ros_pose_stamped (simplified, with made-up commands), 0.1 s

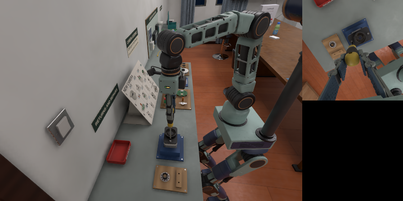R 400 185 302, -1 0 -100, -30 -95 1, 31. Base. Camera 438 656 731, 7 -79 -61, -100 -3 -7
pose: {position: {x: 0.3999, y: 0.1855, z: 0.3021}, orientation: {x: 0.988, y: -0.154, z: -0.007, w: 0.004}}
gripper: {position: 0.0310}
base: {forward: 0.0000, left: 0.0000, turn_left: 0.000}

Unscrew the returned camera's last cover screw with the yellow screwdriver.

pose: {position: {x: 0.3998, y: 0.1875, z: 0.3051}, orientation: {x: 0.939, y: -0.344, z: -0.007, w: 0.002}}
gripper: {position: 0.0000}
base: {forward: 0.0000, left: -0.0002, turn_left: 0.000}
